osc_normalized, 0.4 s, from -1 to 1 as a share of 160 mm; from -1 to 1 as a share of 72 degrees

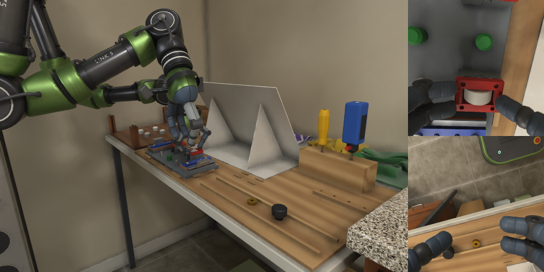R 265 -345 193, 2 0 -100, 19 98 0, 47, tips 0 -32 129, 12 31 130, -12 32 130. L 457 -64 54, 5 -1 -100, 100 0 5, 37, tips 0 27 129, 12 -27 130, -12 -26 130. Base. Camera -18 -831 366, 54 79 -28, 82 -57 -5

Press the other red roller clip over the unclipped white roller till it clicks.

[-0.005, 0.002, 0.002, 0.000, 0.000, 0.000, 0.26, 0.000, 0.000, 0.000, 0.000, 0.000, 0.000, 0.000, 0.000, 0.000, 0.000, 0.004, -0.045, 0.000, 0.000, 0.000, 0.65, 0.000, 0.000, 0.000, 0.000, 0.000, 0.000, 0.000, 0.000, 0.000, 0.000, 0.000, 0.000]
